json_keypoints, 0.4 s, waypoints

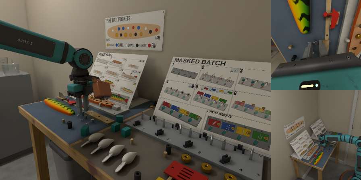R 418 -485 29, 0 0 -100, 79 -61 0, 23. Base. Camera -267 -637 300, 96 -11 -26, -11 -99 3
{"arm": {"points": [418.1, -485.3, 148.8, 401.3, -471.7, 28.8, 435.1, -497.7, 28.7]}, "base": [0.0, 0.0, 0.000]}

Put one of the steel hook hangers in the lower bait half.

{"arm": {"points": [417.7, -485.4, 143.4, 400.9, -472.0, 23.4, 434.9, -497.9, 23.4]}, "base": [0.0, -0.2, 0.000]}
